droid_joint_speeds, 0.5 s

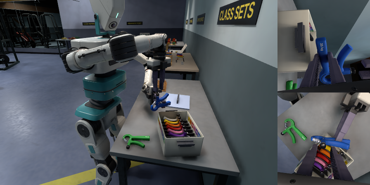R joints 105 13 -91 100 -75 90 117, 386 7 278, 1 0 -100, 51 86 1, 34. L joints 31 58 -91 118 -95 -39 -129, 406 59 157, 70 -71 2, 6 8 100, 21. Torso joints 389. Base. Camera 616 -768 606, -38 83 -40, 91 41 -1

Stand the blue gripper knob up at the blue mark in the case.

[-0.04, 0.02, -0.02, 0.02, -0.03, -0.03, -0.03, 0.73, 0.00, -0.01, 0.00, 0.00, 0.00, -0.01, 0.01, 1.00, 0.000, 0.000, 0.000, 0.000]
